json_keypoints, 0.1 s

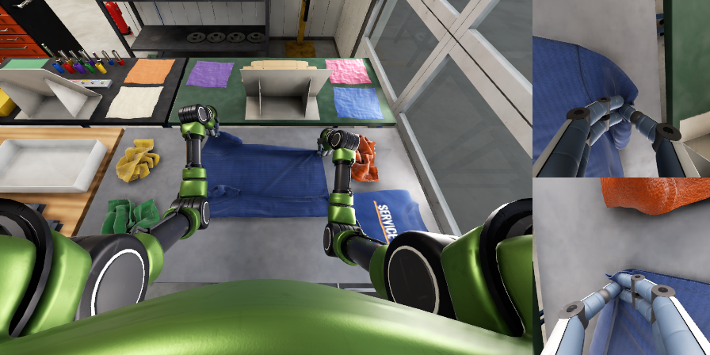R 638 -267 852, 19 0 -98, -95 -26 -18, 0, tips 0 -9 145, 12 4 146, -12 3 146. L 713 241 904, 19 0 -98, 95 -27 18, 0, tips 0 7 145, 12 -5 147, -12 -4 146. Base. Head 0 62. Camera 99 0 1598, 47 0 -88, 0 -100 0
{"right": {"points": [616.1, -266.9, 969.5, 647.9, -264.3, 853.4, 628.9, -269.4, 849.8], "thumb": [0.0, -9.3, 145.2], "index": [11.5, 3.6, 146.0], "middle": [-11.5, 3.4, 146.1]}, "left": {"points": [690.7, 241.3, 1022.4, 722.6, 238.8, 906.3, 703.6, 244.1, 902.7], "thumb": [0.0, 6.8, 145.1], "index": [11.5, -5.4, 146.9], "middle": [-11.5, -4.4, 146.3]}, "base": [0.0, 0.0, 0.000], "head": [-0.001, 1.083]}

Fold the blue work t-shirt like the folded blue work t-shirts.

{"right": {"points": [595.4, -267.9, 972.4, 634.4, -265.2, 858.5, 615.1, -270.5, 853.6], "thumb": [0.0, 15.2, 131.3], "index": [11.5, -14.7, 136.6], "middle": [-11.5, -15.5, 135.8]}, "left": {"points": [653.0, 243.2, 1038.4, 690.8, 239.7, 924.2, 672.1, 245.0, 919.6], "thumb": [0.0, -18.3, 130.0], "index": [11.5, 14.6, 136.4], "middle": [-11.5, 14.8, 136.0]}, "head": [0.002, 1.083]}
